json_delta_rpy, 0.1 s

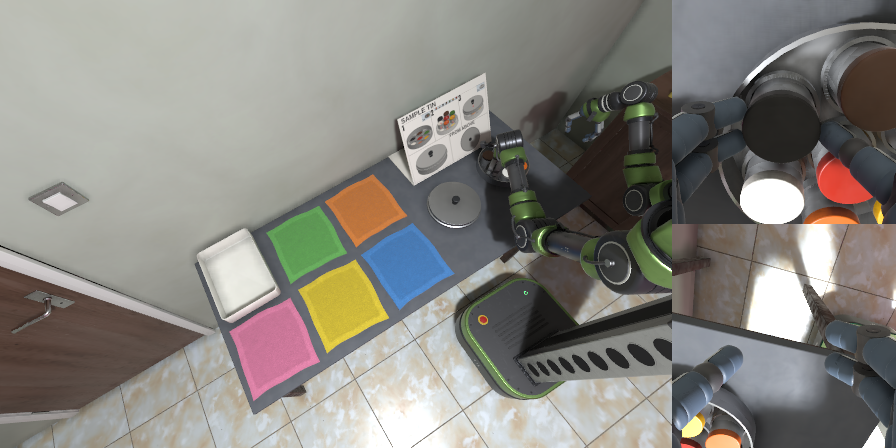R 526 -401 912, 0 0 -100, -93 -37 0, 53, tips 0 -36 145, 12 35 147, -12 34 147. L 606 -90 833, 0 1 -100, 57 -82 0, 46, tips 0 31 145, 12 -32 146, -12 -32 147. Base. Camera 144 772 1980, 44 -14 -89, -48 -87 -10

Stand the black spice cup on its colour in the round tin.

{"left": {"grip": 0.40}}
